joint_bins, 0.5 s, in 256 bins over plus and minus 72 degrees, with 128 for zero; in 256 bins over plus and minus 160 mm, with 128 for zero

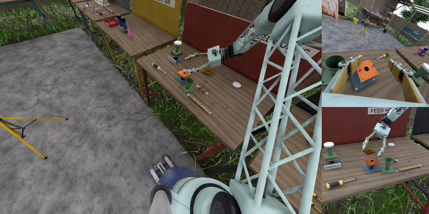R joints -7 58 81 -115 -76 22, 855 395 147, -26 85 -45, 86 42 30, 106. Torso joints 143. Camera 43 241 710, 49 25 -84, 45 -89 0

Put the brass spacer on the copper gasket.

132 119 167 191 146 103 149 128
